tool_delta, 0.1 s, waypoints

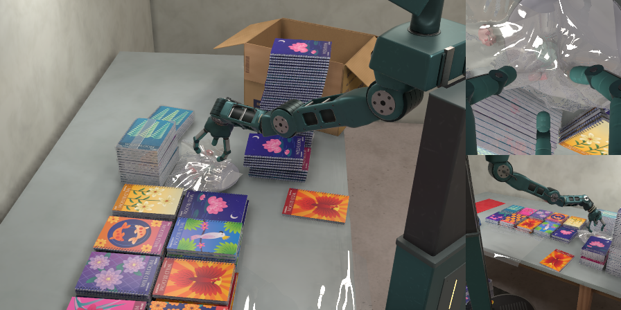R -90 1106 1740, -28 94 17, -25 10 -96, 69, tips 0 -43 153, 37 21 153, -37 22 153. Camera 1215, -1 54 84, 100 1 0

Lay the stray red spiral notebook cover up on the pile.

R498499495500500500500t500500500i500500500m499500500
